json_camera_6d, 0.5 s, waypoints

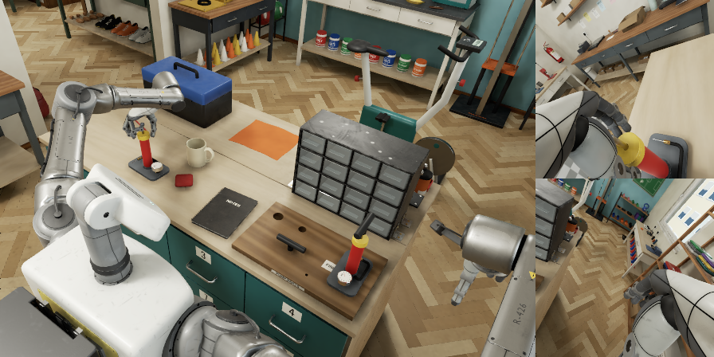R 416 213 821, -6 77 64, 81 -34 48, 104, tips 9 -10 133, 25 112 135, 7 113 135, -11 113 131. L -468 -169 1507, -5 77 64, 99 -4 13, 50, tips 13 -17 134, 26 -83 135, 7 -84 135, -11 -43 71. Base. Camera 1026, 6 -77 -64
{"right": {"position": [0.416, 0.213, 0.821], "rotation": [-0.582, -0.545, 0.603, 0.811, -0.336, 0.479], "gripper": 0.104, "thumb": [0.009, -0.010, 0.133], "index": [0.025, 0.112, 0.135], "middle": [0.007, 0.113, 0.135], "ring": [-0.011, 0.113, 0.131]}, "left": {"position": [-0.468, -0.169, 1.507], "rotation": [-0.126, -0.642, 0.757, 0.991, -0.041, 0.130], "gripper": 0.050, "thumb": [0.013, -0.017, 0.134], "index": [0.026, -0.083, 0.135], "middle": [0.007, -0.084, 0.135], "ring": [-0.011, -0.043, 0.071]}, "base": [0.000, 0.000, 0.000]}

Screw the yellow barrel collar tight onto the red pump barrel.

{"right": {"position": [0.416, 0.213, 0.821], "rotation": [-0.582, -0.545, 0.603, 0.811, -0.336, 0.480], "gripper": 0.104, "thumb": [0.009, -0.010, 0.133], "index": [0.025, 0.112, 0.135], "middle": [0.007, 0.113, 0.135], "ring": [-0.011, 0.113, 0.131]}, "left": {"position": [-0.466, -0.169, 1.506], "rotation": [-0.613, -0.531, 0.585, 0.788, -0.357, 0.501], "gripper": 0.042, "thumb": [0.013, -0.019, 0.134], "index": [0.026, -0.082, 0.135], "middle": [0.007, -0.082, 0.136], "ring": [-0.011, -0.043, 0.071]}, "base": [0.000, 0.000, 0.000]}
